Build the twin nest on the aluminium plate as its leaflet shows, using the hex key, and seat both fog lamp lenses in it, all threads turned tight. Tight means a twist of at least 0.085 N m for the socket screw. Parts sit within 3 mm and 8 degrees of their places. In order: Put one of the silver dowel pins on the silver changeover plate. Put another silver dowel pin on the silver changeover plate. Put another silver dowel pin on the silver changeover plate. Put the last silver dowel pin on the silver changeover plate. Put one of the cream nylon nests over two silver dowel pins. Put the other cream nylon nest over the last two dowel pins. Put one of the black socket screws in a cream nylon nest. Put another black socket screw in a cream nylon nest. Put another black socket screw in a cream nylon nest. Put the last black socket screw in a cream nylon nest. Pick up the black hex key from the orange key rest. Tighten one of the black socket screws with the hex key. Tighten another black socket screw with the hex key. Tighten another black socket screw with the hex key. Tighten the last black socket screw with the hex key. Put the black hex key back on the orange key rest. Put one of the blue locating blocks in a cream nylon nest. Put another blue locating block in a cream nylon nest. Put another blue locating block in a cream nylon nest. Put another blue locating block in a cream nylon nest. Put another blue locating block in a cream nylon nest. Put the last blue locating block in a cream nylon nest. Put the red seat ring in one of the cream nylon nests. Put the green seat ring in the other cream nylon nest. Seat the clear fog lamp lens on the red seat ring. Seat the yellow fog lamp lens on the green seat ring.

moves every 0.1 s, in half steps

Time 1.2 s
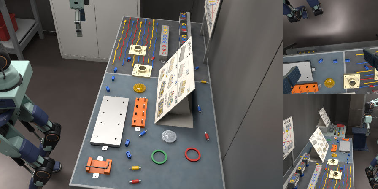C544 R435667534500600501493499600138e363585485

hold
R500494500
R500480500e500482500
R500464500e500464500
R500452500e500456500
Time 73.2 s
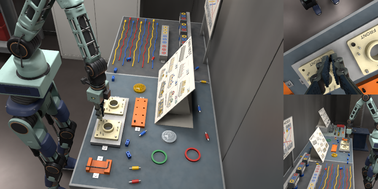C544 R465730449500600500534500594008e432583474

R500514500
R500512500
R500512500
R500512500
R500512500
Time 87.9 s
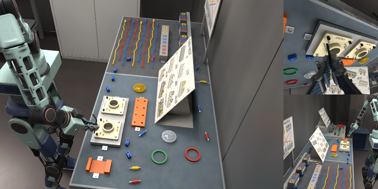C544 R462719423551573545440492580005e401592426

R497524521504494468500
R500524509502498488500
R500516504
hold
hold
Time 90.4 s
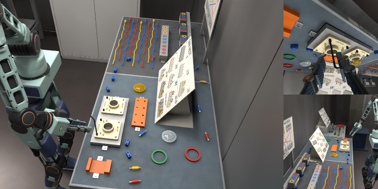C544 R451714417555573541428516567029e392590426

R480446491428438502500
R499456506425430507500
R515470522427422512500
R527480531434420516500
R534490534441420520500
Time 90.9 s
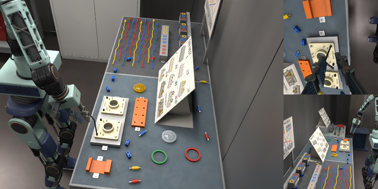C544 R453705422527595513405529488024e396574455

R535496535448424524500
R533500532460434523500
R528504527470448522500
R520510518482466515500
R512512511491482509500
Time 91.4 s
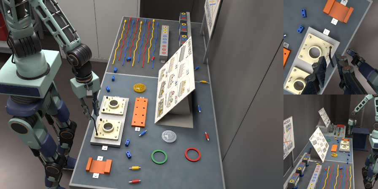C544 R461706429508599492421501439024e402573465

R503508504495492504500
hold
R500502500
hold
R500502500
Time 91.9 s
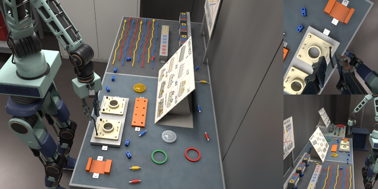C544 R461707429507599491422500437024e404573464

R503512499502498501500
R503526499504496502500
R505538496
R504542497500498500500
R503534499
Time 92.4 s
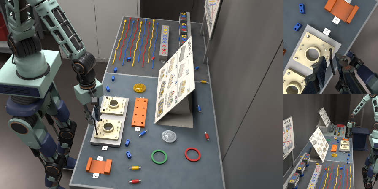C544 R462715429506600492423500436024e409576459

R501522498
R501510498
hold
hold
R500500500500500500476
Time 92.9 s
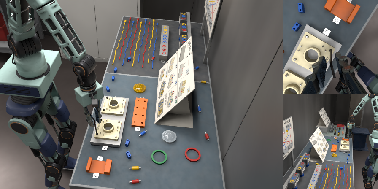C544 R462717429506599492423500436024e411577457

hold
hold
hold
hold
hold
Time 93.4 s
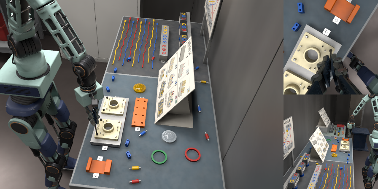C544 R462717429506599492423500436004e411577457

hold
hold
R506502494508502507500
R509502487517510511500
R509504489514536508500
R502504496504566502500
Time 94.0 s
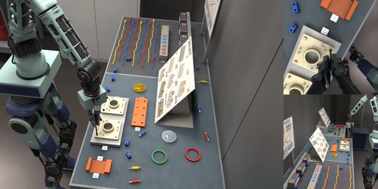C544 R464717427499600501416500446004e414580452

R499504502498594499500
R500504500497612501500
R500504500499618502500
R500504500497622501500
R498504499497622501500
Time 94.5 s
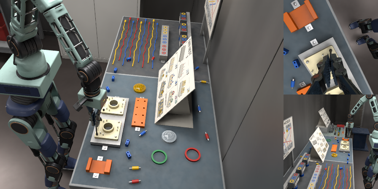C544 R464717427500600500409500542004e418579457

R498504499497620501500
R498504499499620502500
R498504499497620501500
R498504499497622501500
R498504499497622501500
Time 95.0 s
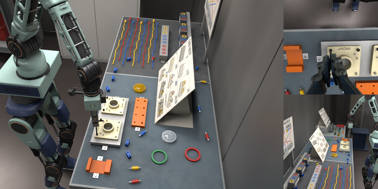C544 R464717427500600500496500600004e422579463

R498504499500624500500
R498504499500622500500e525506530
R499504502499622502500
R499504502497622501500
R499504502497620501500
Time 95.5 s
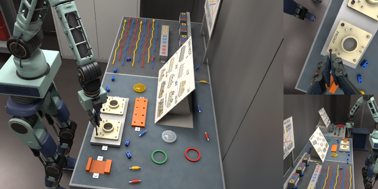C544 R464717427500600500589500546004e428581471

R500504500500622500500
R500504500500620500500
R499504502498622499500
R499504502497620501500
R500504500500622500500
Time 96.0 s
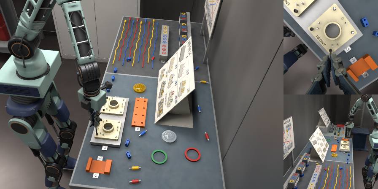C544 R463717427500600500580500440004e434584479

R500504500500622500500
R502504501498618499500
R502504501497604501500
R502502501498584499500
R500502500498550499500
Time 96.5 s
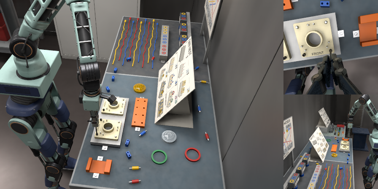C544 R463718427500600500494500400004e441588487

hold
hold
hold
R501492498500496500500
R501484498500486500500
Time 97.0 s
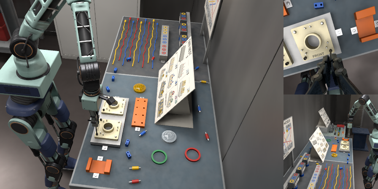C544 R464717427499600500488500401004e441589488

R500486500501454498500
R497494501501418498500
R498500499500396500500
R500500500502386501500
R500500500502382501500
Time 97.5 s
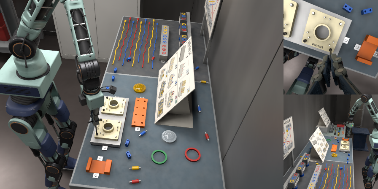C544 R464715427500600500560500420004e434584481

R498500499500382500500
R500500500501382498500
R500500500503380499500
R500500500502380501500
R500500500500380500500
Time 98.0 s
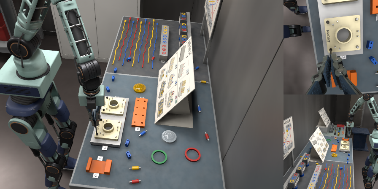C544 R464715427500600500598500518004e427580473

R499500502500380500500e484494480
R500500500502380501500
R500500500502380501500
R500500500503380499500
R498500499501382498500
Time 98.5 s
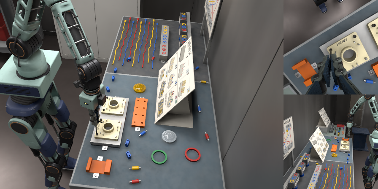C544 R464715427500600500525500597004e423579466

R500500500500382500500
R500500500500380500500
R500500500502382501500
R500500500503380499500
R500500500501380498500
